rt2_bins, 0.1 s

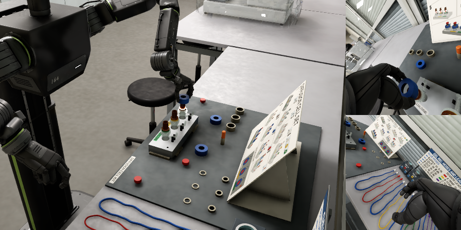R 362 -370 1026, 0 0 -100, 97 26 0, 42, tips 13 12 105, 20 66 105, 5 67 105, -8 33 55, -18 33 50. L 430 284 941, -1 1 -100, -42 -91 0, 40, tips 14 -12 104, 21 -64 105, 5 -64 105, -9 -36 47, -18 -35 43. Base. Camera 858 -802 1602, -33 77 -54, 91 41 3

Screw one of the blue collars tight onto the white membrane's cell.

0 128 128 128 128 128 128 122 128 128 128 128 128 128 128 128 128 128 128 128 128 128 128 128 127 126 128 128 128 175 128 128 128 128 128 128 128 128 128 128 128 128 128 128 128 128 128 128
